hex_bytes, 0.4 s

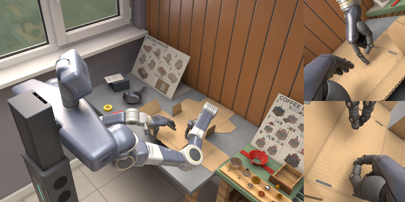R 242 1145 1142, 16 96 -25, -53 30 80, 0, tips 33 78 94, 28 110 122, 5 40 64, -10 38 59, -22 38 55. L 77 1114 1162, 29 95 12, -88 31 -37, 96, tips 16 16 122, 21 -106 124, 4 -106 125, -12 -107 122, -28 -103 103. Base. Camera 1175, 0 61 79, 100 -1 0

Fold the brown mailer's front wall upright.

8058007FB800800800FFF8008008008008008008008008008008008008008008007485E58004F17F28010207F07D5812800800800800800800800800800800800800800800800
